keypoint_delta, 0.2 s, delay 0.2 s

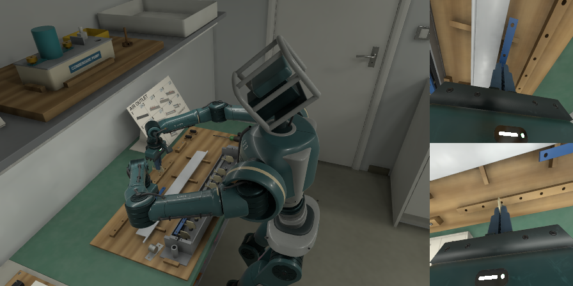R -292 933 1136, -2 100 0, -38 0 -93, 2. L -306 949 901, 0 100 0, -93 0 37, 3. Base. Camera 1828, -2 58 82, 100 3 0

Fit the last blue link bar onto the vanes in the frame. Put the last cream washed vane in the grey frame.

R559460507499500496503500504 L552482521505501498496501501 B500500500
